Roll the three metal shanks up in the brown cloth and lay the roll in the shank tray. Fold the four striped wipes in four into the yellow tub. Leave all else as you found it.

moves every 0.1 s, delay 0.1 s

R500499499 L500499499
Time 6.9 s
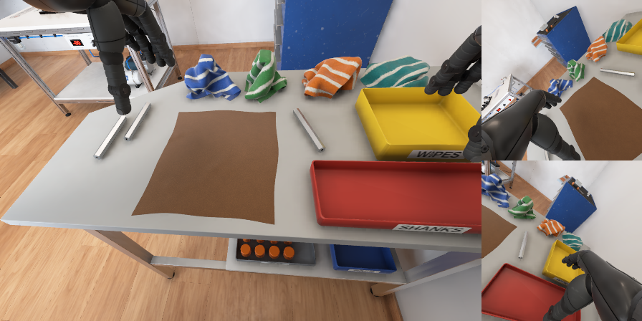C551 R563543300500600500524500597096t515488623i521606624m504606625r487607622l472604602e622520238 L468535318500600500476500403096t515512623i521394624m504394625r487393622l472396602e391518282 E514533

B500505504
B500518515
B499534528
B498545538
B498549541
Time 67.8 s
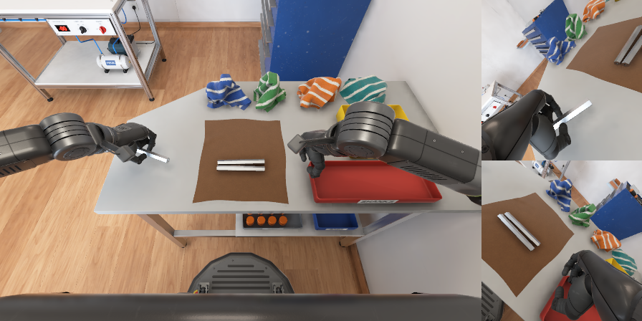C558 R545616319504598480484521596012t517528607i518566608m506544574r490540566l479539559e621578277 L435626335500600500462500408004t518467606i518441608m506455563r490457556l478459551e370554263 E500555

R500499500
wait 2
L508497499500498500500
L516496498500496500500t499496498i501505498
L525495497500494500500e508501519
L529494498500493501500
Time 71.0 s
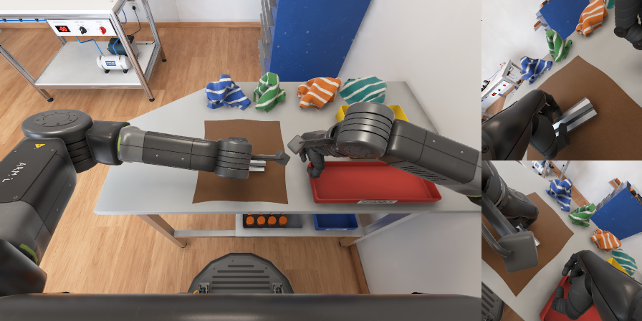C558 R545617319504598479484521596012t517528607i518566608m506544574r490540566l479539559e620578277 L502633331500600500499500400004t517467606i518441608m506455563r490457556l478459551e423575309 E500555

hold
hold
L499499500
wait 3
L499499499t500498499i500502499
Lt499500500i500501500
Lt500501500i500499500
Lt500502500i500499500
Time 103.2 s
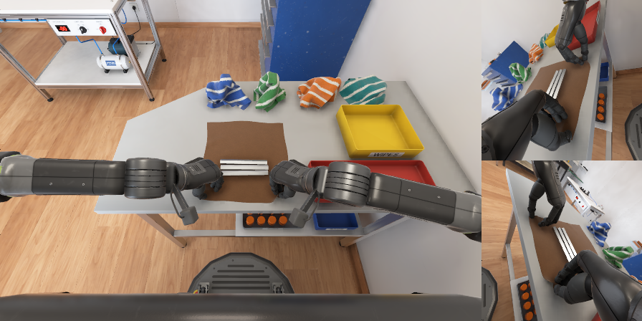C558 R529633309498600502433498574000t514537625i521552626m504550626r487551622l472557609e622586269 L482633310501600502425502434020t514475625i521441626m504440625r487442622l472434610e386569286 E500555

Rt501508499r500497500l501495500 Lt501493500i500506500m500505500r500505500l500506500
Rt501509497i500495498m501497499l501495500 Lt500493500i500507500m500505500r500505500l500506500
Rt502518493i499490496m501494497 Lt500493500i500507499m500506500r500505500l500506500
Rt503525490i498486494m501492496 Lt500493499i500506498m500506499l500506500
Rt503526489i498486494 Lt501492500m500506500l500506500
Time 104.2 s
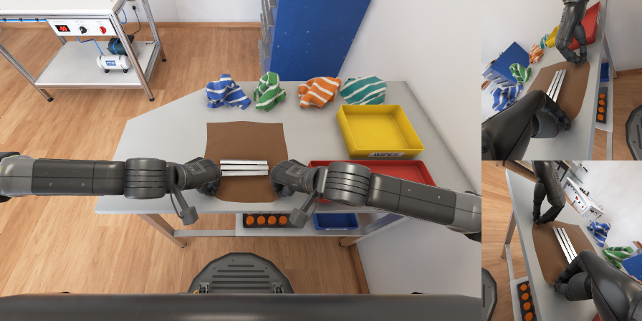C558 R529633309498600502433497574000t513540625i517550625m503547626r487547621l473549609e622586268 L482633310502600502425503434000t514460626i521451625m503451626r487453622l473451610e386569286 E500555

L499503500t503475490i498513495m501507496
Lt503475490i498514494m501507496
hold
Li499515494
hold
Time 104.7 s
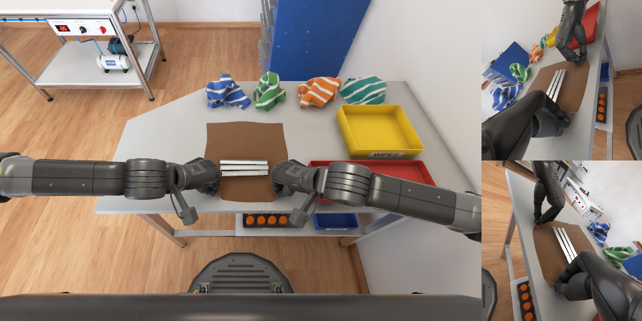C558 R529633309498600502433497574000t513540625i517549625m503547626r487547621l473549609e622586268 L482633310502600502425503434000t514455625i521449626m505454625r487453622l473451610e386569286 E500555

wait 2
R501501500 L499500500
R501499501 L499499501
R501497501 L499496501
R500494502 L499493502
R500492501 L499492501
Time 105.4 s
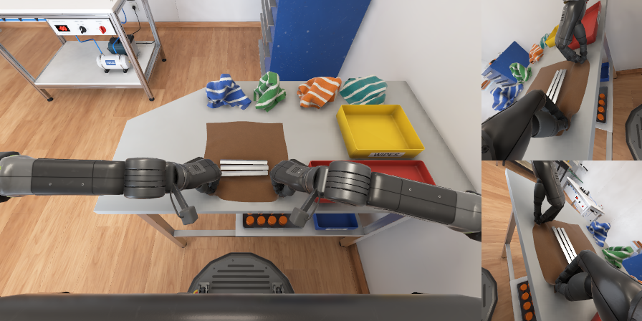C558 R529633309498600502433498575000t513540625i517549625m503547626r487547621l473549609e622585268 L482633310502600502425502434000t514456625i517448626m505454625r487453622l473451610e386569286 E500555

R499491501 L499491501
R500492501 L499492501
R500492502 L499492502
R500493501 L499494501
R500495501 L500495501
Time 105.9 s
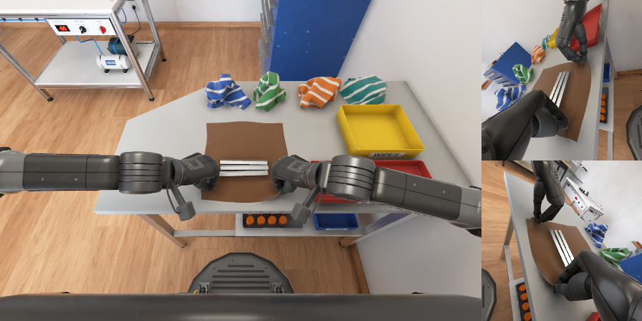C558 R529629310498600502433498575000t513540625i517550625m503547626r487547621l473549609e622584269 L481629311502600502425502434000t514456625i517448626m505454625r487453622l473451610e385567286 E500555

R500497500 L500497501t501499499i504503499m499498500r500498500
L500498500t501500499i504502499m499496500r500497500l500496500
hold
Lt501496498i500501499m500498500
Lt501494498i500501499
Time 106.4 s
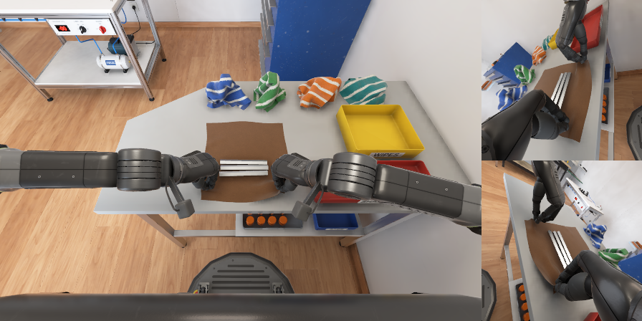C558 R529627310498600502433498575000t513540625i517550625m503547626r487547621l473549609e622584270 L481627311502600502425503434000t514460625i521451625m504451625r487450622l473448610e385566286 E500555

Lt501495499i500499500
hold
Lt501496499
hold
Li500498500
hold
hold
hold
Li501498500
hold
Lt501497498
Lt501497499
hold
Lt501496499
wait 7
Lt500497499
hold
Li501496501r500499500
L500500500500497500500t500504500i501491502m499494501r500493500l499494500e501498502
L499500500500494500500t500514500i502480503m500488501r500486501l499490500
L499500500500491500500t501520500i502479501m500478501r500483500l498482500
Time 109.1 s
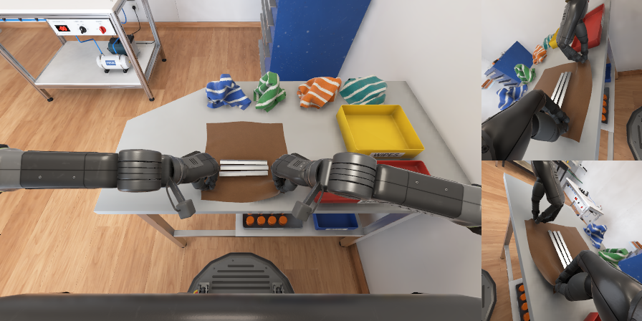C558 R529628310498600502433498575000t513540625i517550625m503547626r487547621l473549609e622584270 L481628311502600502427502432000t513461624i522448626m504447625r487446622l472444610e385566286 E500555

L499500500500489500500i500481499m500484500r501489499l501488500
L499500500500488500500i499488498m500490499r500490499l501491500
L499501500500486500500i498495498r500494500l501494499
L499501500500485500500
L499501500500484500500
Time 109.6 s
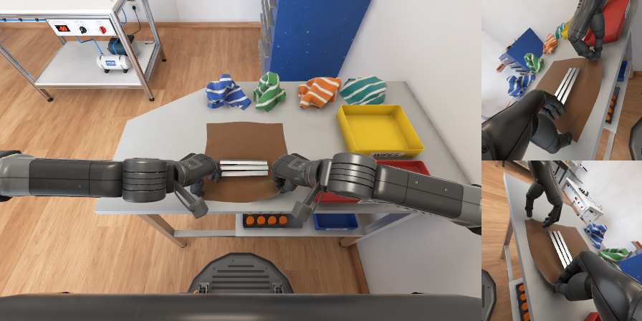C558 R529628310498600502433498575000t513540625i517550625m503547626r487547621l473549609e622584270 L481628312501600502441502420038t514480624i522426626m504428625r487428621l472427610e387570287 E500555

L498501500500484500500t500499500
L499502500500484500500t501499500i500501500
L499502501500484500500e512509508
L499501501500485500500
L498501501500487501500
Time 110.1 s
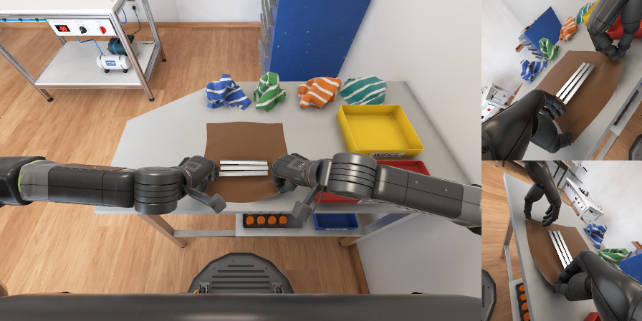C558 R529628310498600502433498575000t513540625i517549625m503547626r487547621l473549609e622584270 L480629312501600502468502405037t515479624i521428625m504428625r487427622l472425609e391576289 E500555

L499501500500488501500
L499501500500490500500
L499500499500493500500
hold
L500499500500499500500
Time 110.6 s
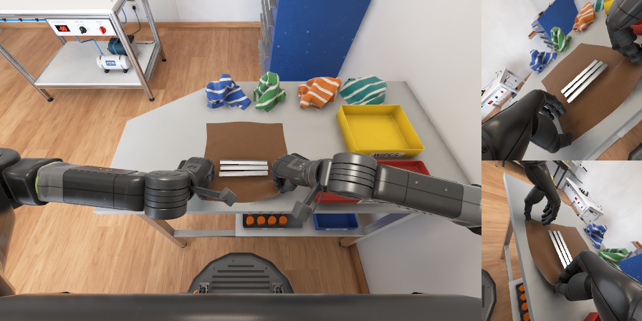C558 R529628310498600502433498575000t513540625i517549625m503547626r487547621l473549609e622584270 L479630312501600502485502401037t515479624i521428625m504428625r487427622l472425609e396579291 E500555

L500499500
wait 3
L500504500
L500507500
L500509499
L500508499
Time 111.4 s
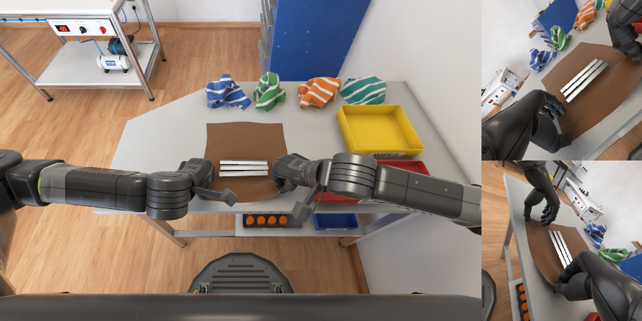C558 R529628310498600502433498575000t513540625i517549625m503547626r487547621l473549609e622584270 L479631312501600502485502401037t515479624i521428625m504428625r487427622l472425609e396580291 E500555

L500506500
hold
Lt500499500
hold
L499502500
L499502500500500500500t501495500i500505500m500505500r500505500l500506500
Lt501489500i500510500m500510500
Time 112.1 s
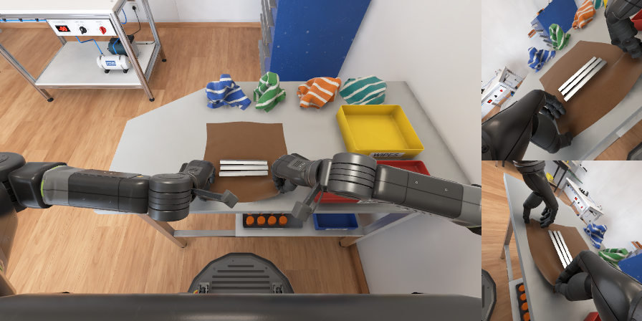C558 R529628310498600502433498575000t513540625i517549625m503547626r487547621l473549609e622584270 L480633312501600502485502401037t514479624i521428625m504428625r487427622l472425609e396581290 E500555

Lt501495500i500502500m500501500r500505500l500505500
Lt500499500i500501500m500501500r500502500
Lt500497500i500503500m500503500r500505500l500505500
Lm500504500
Lm500504500
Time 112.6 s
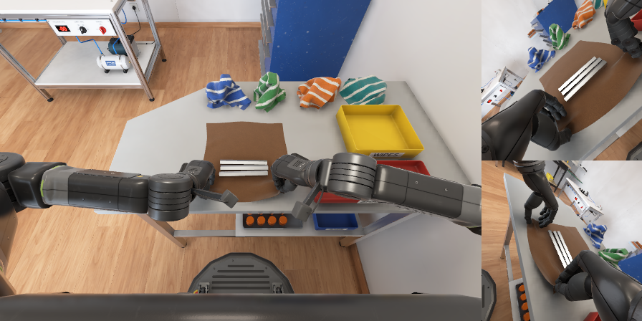C558 R529628310498600502433498575000t513540625i517549625m503547626r487547621l473549609e622584270 L480633312501600501485502401026t515473624i521433625m504433625r487433622l472431609e396581290 E500555

Lt500496499i500503499m500501500r500505500l501504500
Lt501488497i499507498m500503499r500506500l500505500
Lt502481494i499510497m500505498l500505500
Lt502483494i499509497
Lt501491497m500504500r500502500l500502500
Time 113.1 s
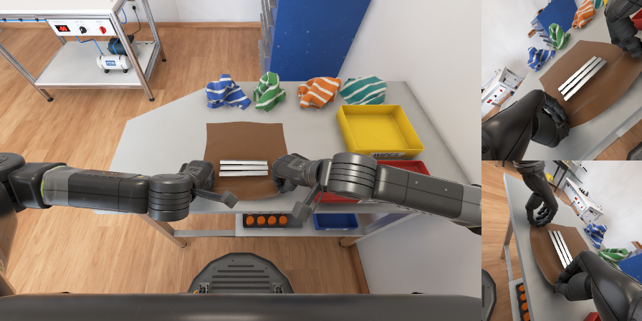C558 R529628310498600502433498575000t513540625i517549625m503547626r487547621l473549609e622584270 L480634312501600502485502401004t516460622i520444624m504440624r487442622l472440609e396581290 E500555

Lt500497499i500503499m500502500l500502500
Lt500500501i500501500m500500501r500502500
Lt500502501r500502500l500502500
Lm500500501
Lt500494498i500505499m500502500
Lt501487495i500508498m500504499r500501500
Ll501501500
Lt501487495i500508497m500504499r500502500l501502500
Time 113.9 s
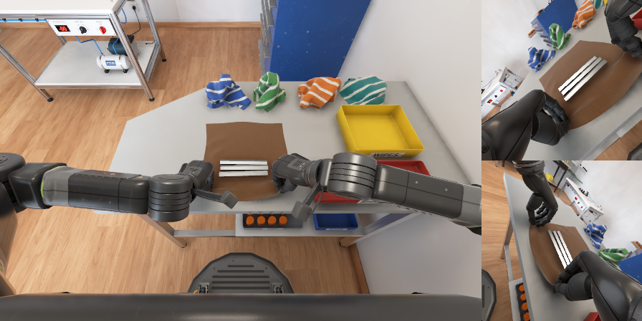C558 R529628310498600502433498575000t513540625i517549625m503547626r487547621l473549609e622584270 L479634312501600502485502401000t516459622i520445624m504443624r487445622l472443609e396581290 E500555

Li500509497
Lm500502500r500502500l500502500
Lt501487495i499510497
Lm500502500
R499498501499501500500 L500499501499500500500m500502499r500501500l500501500
R499497502497501500500 L499496502497500500500t502486494i499511496m500503499r500502500l500502500
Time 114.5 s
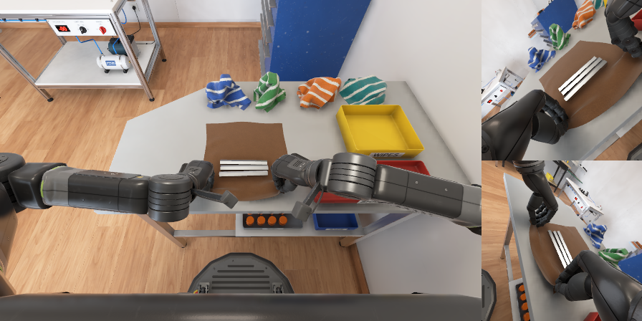C558 R529628310498600502433498575000t513540625i517549625m503547626r487547621l473549609e622584270 L480633312501600502485502401000t516457622i521445625m504447624r487448622l472446609e396581290 E500555

R499496504496501499500 L499493503496500500500
R500495504495501499500 L500491504495500501500
R499494505494502500500 L500490505494500501500
R500494506493502500500 L500490506494500500500
R499494506493501500500 L500491506494500500500
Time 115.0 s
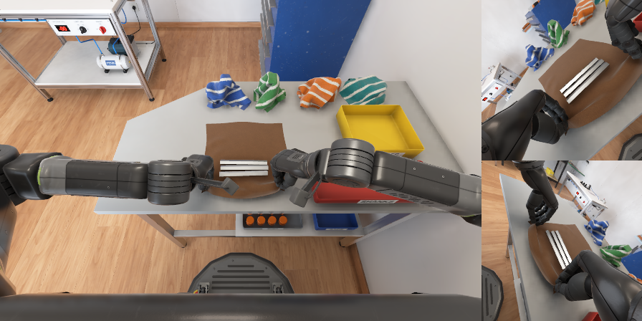C558 R529626312499600493436504576000t513540625i517549625m503547626r487547621l473549609e621583273 L479630314500600493485493401000t515457622i521445625m504448624r487450622l472448609e396579292 E500555

R499494507493501499500 L500491506493500500500
R499494509492502499500 L500492507492500500500e501488507
R499493511491502499500 L500492509491500500500
R499494513490503499500 L500493510490500500500
R499494514489503499500 L500493511489500500500
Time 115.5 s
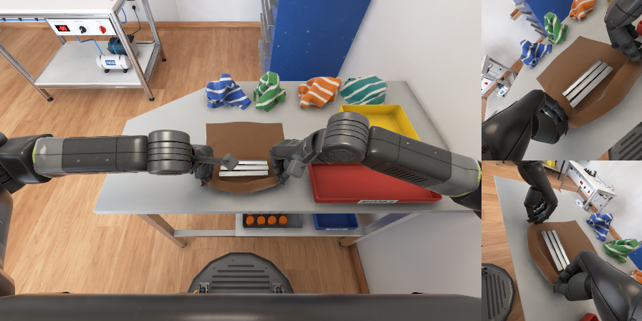C558 R529623315499598481437515577000t513540625i517549625m503547626r487547621l473549609e618581279 L480626316500598481485481403000t515457622i521445625m504448624r487450622l472448609e397573295 E500555

R499494514489503500500 L500494511489500500500
R499493513490502500500 L501494511490500500500
R499494511492502499500 L501495509492500500500t502486494
R500496509494502499500e494494510 L500496506494500500500
hold
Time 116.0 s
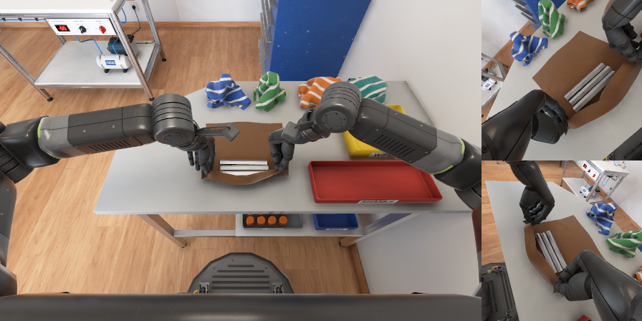C558 R528620322499593462441530575000t513540625i517549625m503548626r487547621l473549609e613579285 L480624322499593463485463408000t515457622i521445625m504448624r487450622l472448609e399570297 E500555

L499499500499500500500
L500499499
R500499499
hold
R500499502498500500500 L499500501498500500500
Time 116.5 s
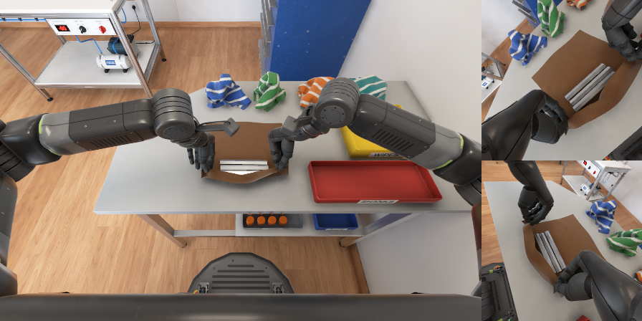C558 R528620323499592461442531575000t513540625i517549625m503548626r487547621l473549609e612578287 L480623322499592461485461409000t515457622i521445625m504448624r487450622l472448609e399570298 E500555

R501500505496501499500 L499500503496500500500
R501500509494503498500 L499499506494500499500
R501501511491504498500 L498499508492500500500
R501501513490504498500 L498500510490500500500
R502502515489505497500 L498501511489500500500
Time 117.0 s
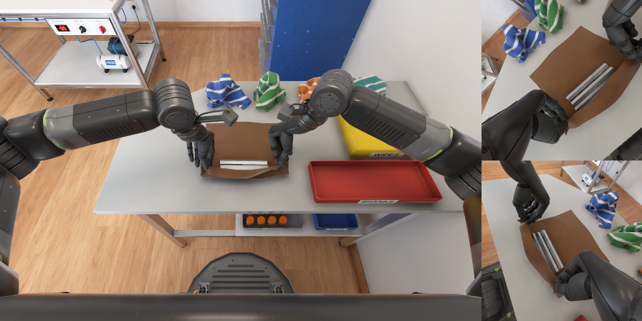C558 R529620326499587451446540573000t513540625i517549625m503548626r487547621l473549609e609578290 L479623325499588452485452413000t515457622i521445625m504448624r487450622l472448609e401570299 E500555

R502502514489505496500 L498501511488500500500
R501502514489505496500 L498501510489500500500
R501503513490505496500 L499501509489500500500
R501505512490505495500 L499502509490500500500
R501506511490505495500 L499503510490500500500
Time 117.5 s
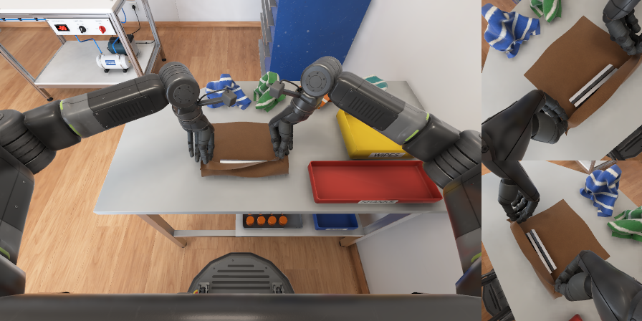C558 R530622333499576435455557568000t513540625i517549625m503548626r487547621l473549609e602578296 L479624330500576435485436425000t515457622i521445625m504448624r487450622l472448609e406570302 E500555

R501507511490504495500 L499505510490500500500
R501508511489504494500 L499506509489500500500
R501508510490505494500 L499506508490500500500
R501507509492505495500 L499505507491500500500
R501506506494503496500 L499504505494500500500
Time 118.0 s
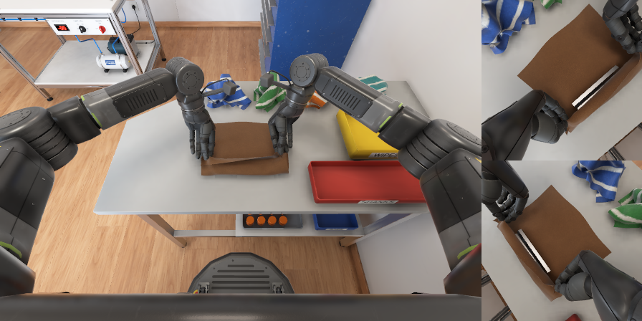C558 R530625338499563422466573560000t513540625i517549625m503548626r487547621l473549609e592577302 L478627334500563422485423438000t515456622i521445625m504448624r487450622l472448609e413572305 E500555

R500504503496502498500 L500502503496500500500
R500501501498501499500
hold
hold
hold
Lt502487495
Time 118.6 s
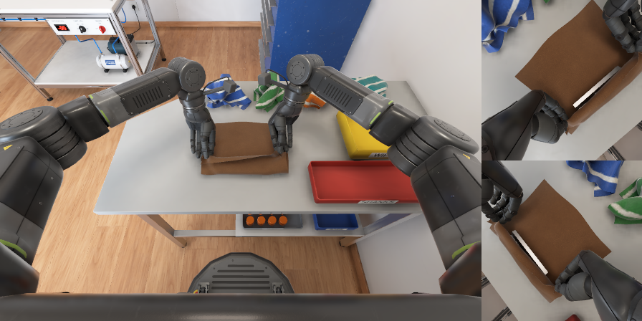C558 R530627340499559419470577556000t513540625i517549625m503548626r487547621l473549609e587577304 L478627335500559419485420442000t515456622i521445625m504448624r487450622l472448609e417572306 E500555

R500499499 Lt501494498i500505498m500498500r500496500l499496501
Lt500507501i500496499m500491501r500492500l499492501
Lt500515502i500490500m500488501r500488500l500486500
Lt500517502i500490500m500490501r501492499
Lt500511502i500493501r500492500
Lt500504501l501497500
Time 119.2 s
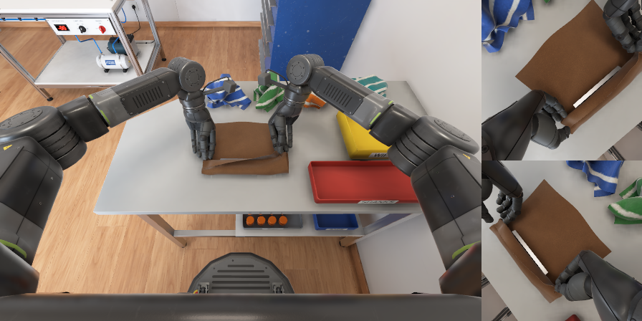C558 R530627340499559419470577556000t513540625i517549625m503548626r487547621l473549609e588577304 L478627335500559419485420442020t515470624i521435625m504436625r488439621l472435609e417572306 E500555

hold
Lt500499500l500499500
Lr500499500
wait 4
L499497502
L498496505
L497494508501500500500
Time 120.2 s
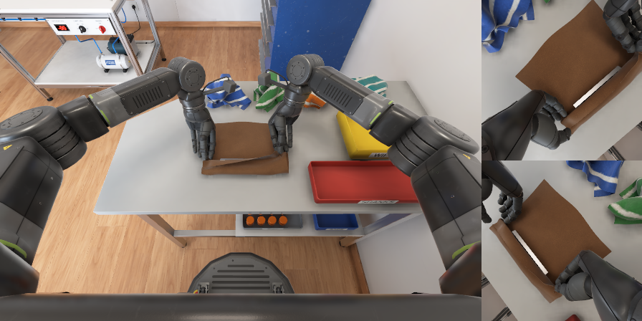C558 R530627340499559419470577556000t513540625i517549625m503548626r487547621l473549609e588577304 L478627335500559419485420442023t515472624i521434625m504435625r487434622l472432609e417572307 E500555

L496493509502500500500e501492503
L494492509503500500500
L493492507504500500500
L491491506506501500500
L490490505508502499500
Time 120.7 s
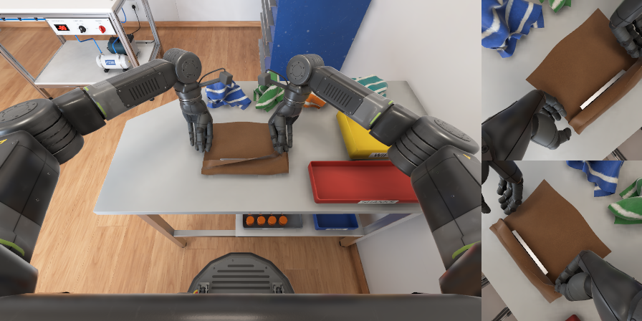C558 R530627340499559419470577556000t513540625i517549625m503548626r487547621l473549609e587577304 L476624340500562421485422439022t515472624i521434625m504435625r487434622l472432609e416569307 E500555

L488489504510502498500
L486488503512502498500
L485488502513502498500
L486489501513502498500
L488491500511501498500
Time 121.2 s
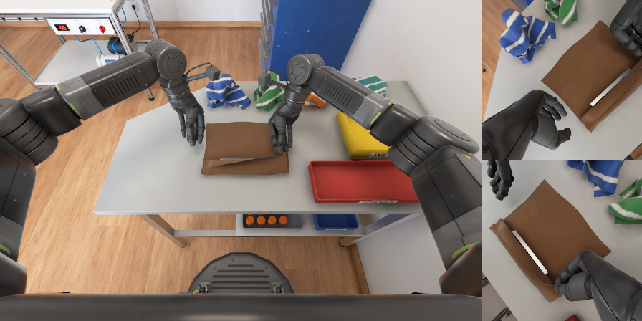C558 R530627340499559419470577556000t513540625i517549625m503548626r487547621l473549609e588577304 L469620343499575434481435426022t515472624i521434625m504435625r487434622l472432609e407566304 E500555

L491493500509501499500
L495496500505501499500
hold
L500499499500500500500
hold
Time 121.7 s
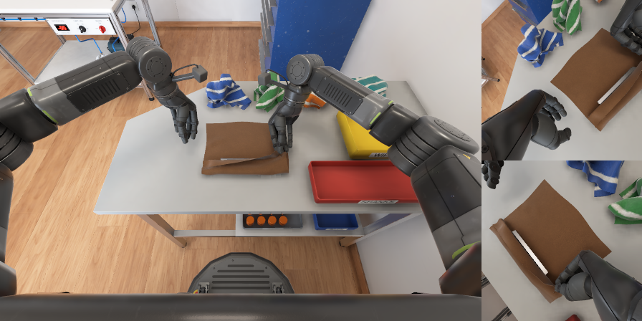C558 R530627340499559419470577556000t513540625i517549625m503548626r487547621l473549609e588577304 L466617344500583444478446419022t515472624i521434625m504435625r487434622l472432609e400565300 E500555

hold
hold
hold
L500498498
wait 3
L503499497504501500500t500506500i500495500m500494500r500494500l500494500
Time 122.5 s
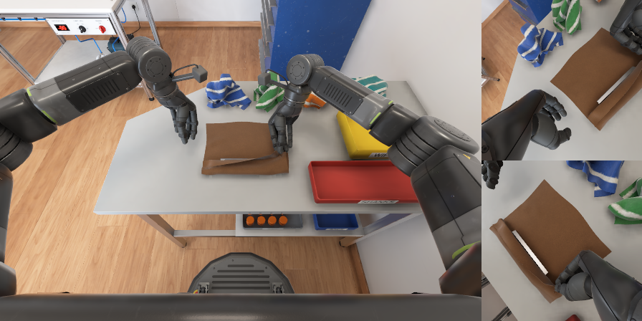C558 R530627340499559419470577556000t513540625i517549625m503548626r487547621l473549609e588577304 L465617344500583444478445419022t515472624i521434625m504435625r487434622l472432609e400565300 E500555

L507498494508502499500t500509500i500492500m500491500r500491500l500491500
L510498491512503499500
L511498490514503499500i500496500
L514498488515504499500
L516498487516504499500
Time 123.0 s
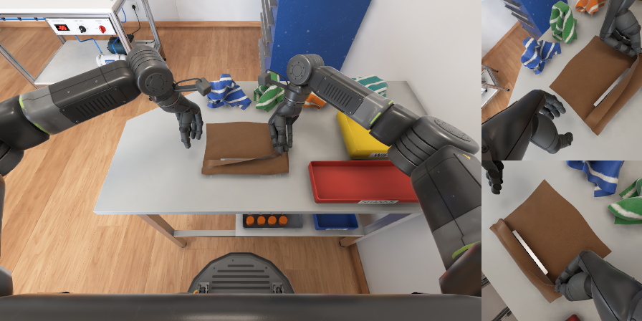C558 R530627340499559419470577556000t513540625i517549625m503548626r487547621l473549609e588577304 L469617341499591460474461412039t515480624i521426625m504426625r487425622l472424609e397565297 E500555

L518498487517504498500e494501495
L519498486518503498500
L519498487517503498500
L520498486516503498500
L521499487514502498500
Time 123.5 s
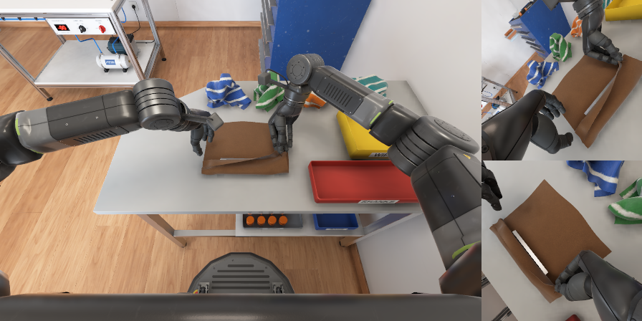C558 R530627340499559419470577556000t513540625i517549625m503548626r487547621l473549609e588577304 L479617336500599489468489406040t515481624i521426625m504426625r487425622l472424609e395567295 E500555

L522499488512502499500
L521499490509502499500
L522499491507501499500
L522501493
L524503493
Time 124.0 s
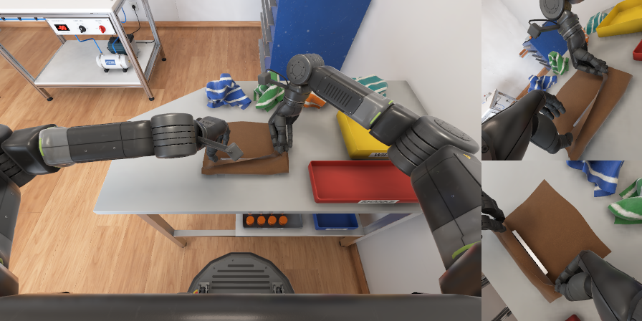C558 R530627340499559419470577556000t513540625i517549625m503548626r487547621l473549609e588577304 L489617332502600506465507406040t515481624i521426625m504426625r487425622l472424609e400573297 E500555

L525507495
L525510496e523508510
L519511496e518507507
L512511497e511507503
L505512498e505507500
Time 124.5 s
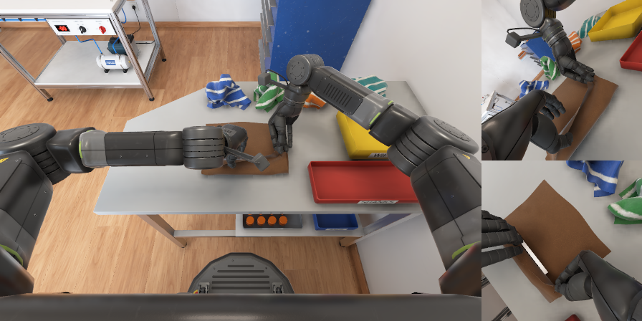C558 R530627340499559419470577556000t513540625i517549625m503548626r487547621l473549609e587577304 L500621330502600506465506406040t515481624i521426625m504426625r487425622l472424609e411577302 E500555

L502510500
L500509501
R500499499 L500507500
L499504500
hold
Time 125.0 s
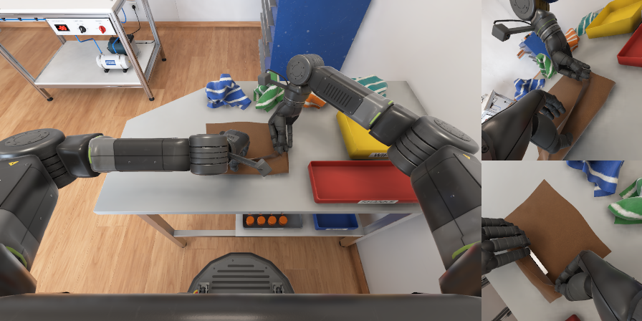C558 R530627340499559419470577556000t513540625i517549625m503548626r487547621l473549609e587577304 L502627330502600506465506406040t515481624i521426625m504426625r487425622l472424609e412580301 E500555

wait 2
L500499501
L500499504
L500499507
L500498509
L500498510
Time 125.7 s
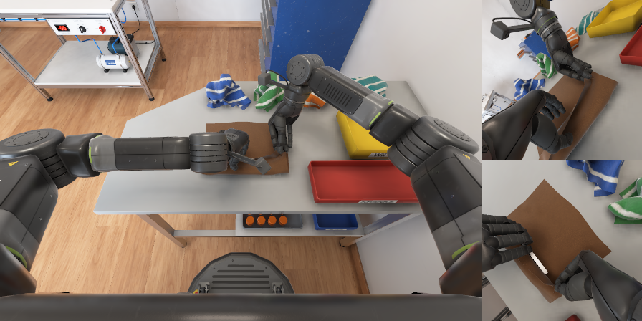C558 R530627340499559419470577556000t513540625i517549625m503548626r487547621l473549609e587577304 L501627332502600506465506406040t515481624i521426625m504426625r487425622l472424609e412580301 E500555

L500499511
L500499511
L500499512
L500499511
L500499510
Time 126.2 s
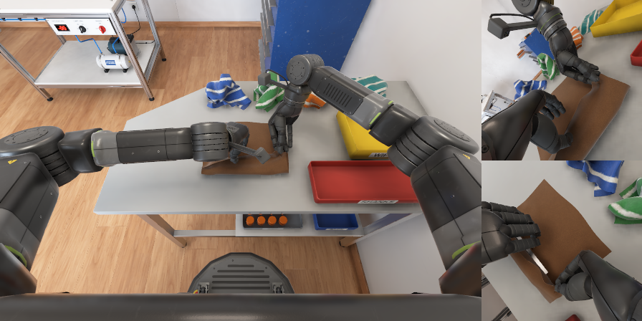C558 R530627340499559419470577556000t513540625i517549625m503548626r487547621l473549609e587577304 L501627338502600506465506406040t515481624i521426625m504426625r487425622l472424609e413579302 E500555

L499499509
L497499509501500500500
L495500509
L494500508
L495500507e497495500
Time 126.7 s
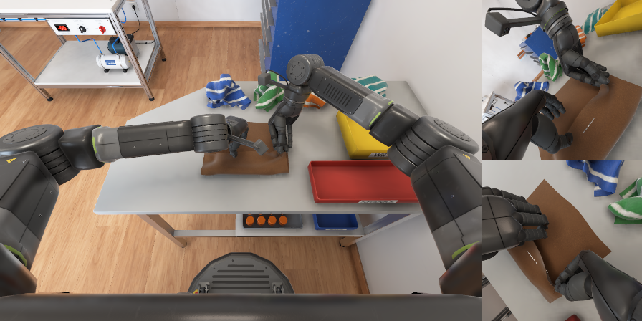C558 R530627340499559419470577556000t513540625i517549625m503548626r487547621l473549609e587577304 L501627343502600507465507407040t515481624i521426625m504426625r487425622l472424609e413579302 E500555

L496499505
hold
L499500500
hold
hold
hold
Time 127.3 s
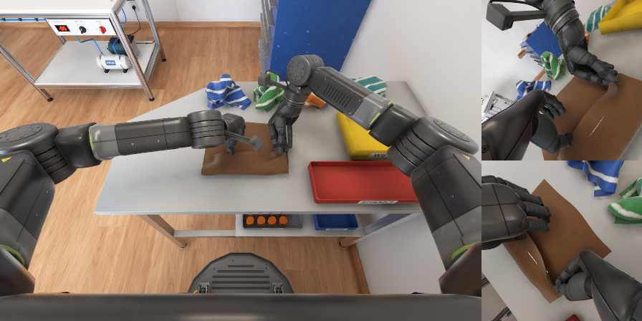C558 R530627340499559419470577556000t513540625i517549625m503548626r487547621l473549609e587577304 L499628346502600507465507406040t515481624i521426625m504426625r487425622l472424609e412577302 E500555

Rt504522491i502488495m501495496r500502500l499502500
Rt503509496i503498499m501504498r500509501l499505500
Rt502494499i503512501m501512501r499515501l499516501
Rt502488499i502515500m500514500r500517501l500517500
Rt501485501i501514501m500513500r501510499
Rt500492501i501508500r501505499
hold
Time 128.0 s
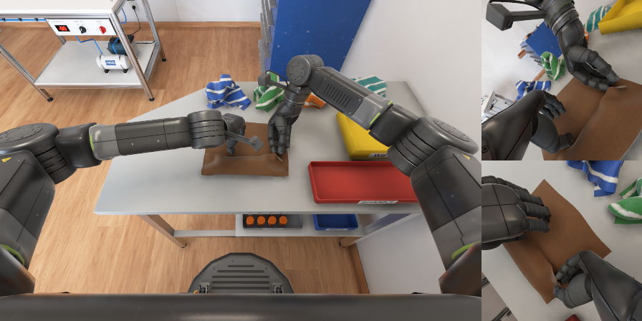C558 R530627340499559419470577556012t515533624i520561625m504560626r487563622l472564610e587577304 L499628346502600507465507406040t515481624i521426625m504426625r487425622l472424609e412578302 E500555

hold
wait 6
R500498503 L498498499
R501498507 L495496499
R501497510 L492494499
R501496511 L490493499
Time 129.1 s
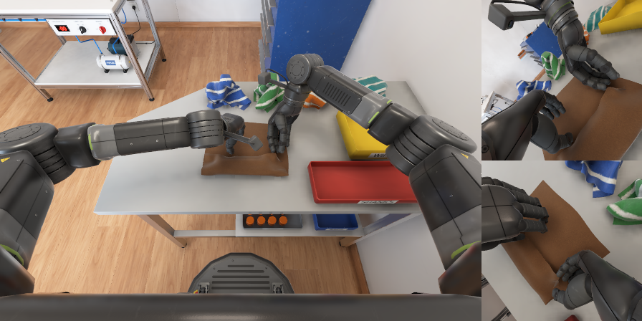C558 R531627342499559419470577556022t515528625i521566625m504565625r488566621l472567609e586577305 L498627346502600507465507406040t515481624i521426625m504426625r487425622l472424609e411577302 E500555

R501495510 L489492499
R502495508 L488491499
R503495504501500500500 L486491499
R504493501503500501500 L484491498
R507490498507500501500 L480491497499499500500
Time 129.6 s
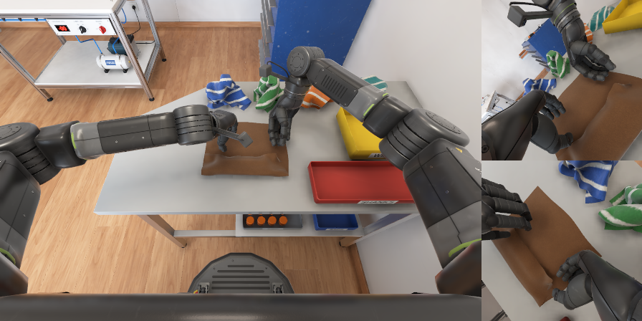C558 R532625346499559419470577556022t515528625i521566625m504565625r488566621l472567609e583575306 L493624346502600507465507407040t515481624i521426625m504426625r487425622l472424609e406575300 E500555

R509489498510500501500 L478490496498498500500
R511487498513500500500 L474489495498498501500
R512486498515501500500 L473489494498498501500e480487489
R513485497516501500500 L472489494498497501500e479486488
R513486496517502499500 L473489494498497501500
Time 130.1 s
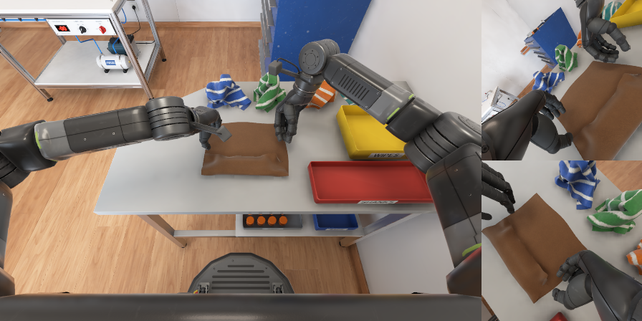C558 R535621346499571429469567568022t515528625i521566625m504565625r488566621l472567609e595573302 L482620344501600505467505406040t515481624i521426625m504426625r487425622l472424609e396570295 E500555

R512486496517502499500e527492486 L474490494498497501500
R511487497516502498500 L476491495498497501500
R509489497513502498500 L480492495498498501500
R507492498510502498500 L484493496498499500500
R504495498506501499500 L490496498499499500500
